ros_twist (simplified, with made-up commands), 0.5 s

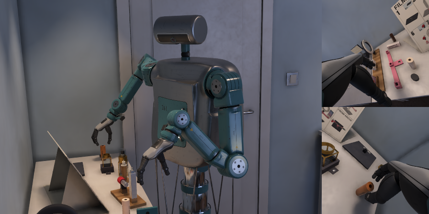R 140 -610 104, 0 0 -100, 93 -36 0, 47, tips 15 16 124, 24 77 126, 6 78 125. L 359 201 207, 0 0 -100, -100 0 0, 96, tips 15 12 123, 21 -106 124, 4 -106 125. Base. Camera 1110 1307 735, -57 -80 -20, -81 59 -3

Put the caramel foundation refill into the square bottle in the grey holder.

right_twist: {linear: {x: 0.002, y: -0.001, z: -0.025}, angular: {x: 0.00, y: 0.00, z: 0.00}}
right_gripper: {position: 0.038}
right_thumb: {thumb_x: 0.000, thumb_y: 0.011, thumb_z: 0.000}
right_index: {index_x: 0.000, index_y: -0.010, index_z: 0.000}
right_middle: {middle_x: 0.000, middle_y: -0.010, middle_z: 0.000}
left_twist: {linear: {x: 0.000, y: 0.000, z: 0.000}, angular: {x: 0.00, y: 0.00, z: 0.00}}
left_gripper: {position: 0.096}
left_thumb: {thumb_x: 0.000, thumb_y: 0.000, thumb_z: 0.000}
left_index: {index_x: 0.000, index_y: 0.000, index_z: 0.000}
left_middle: {middle_x: 0.000, middle_y: 0.000, middle_z: 0.000}
cmd_vel: {linear: {x: 0.000, y: 0.000}, angular: {z: 0.000}}
